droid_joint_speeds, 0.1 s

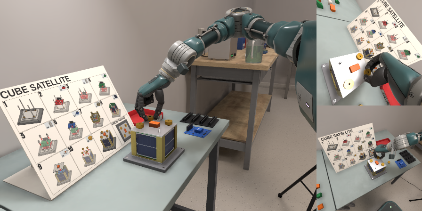R joints 113 57 -123 121 63 -46 53, 511 -135 125, 0 0 -100, 92 39 0, 16, tips 16 32 124, 24 63 125, 6 63 126, -10 41 56, -22 42 51. Torso joints 630. Base. Camera 269 620 420, 26 -91 -31, -96 -27 -1

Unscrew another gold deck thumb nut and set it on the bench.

[-0.02, 0.03, -0.03, -0.41, 1.62, 0.45, -2.51, 0.99, 0.000, 0.000, 0.000, 0.000, 0.000, 0.000, 0.000, 0.000, 0.000, 0.000, 0.000, 0.000, 0.000, 0.000, 0.000, 0.004, 0.000, 0.000, 0.00]
